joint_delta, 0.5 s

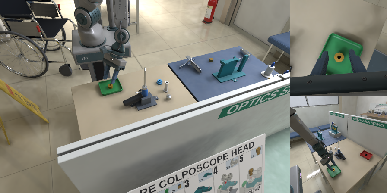R joints -54 28 -34 137 -49 21 -54, 434 44 60, 29 -43 -86, -83 -57 1, 44. Torso joints 485. Base. Camera 1160 16 676, -66 20 -72, 28 96 1

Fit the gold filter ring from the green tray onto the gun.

R483577480499477432556500
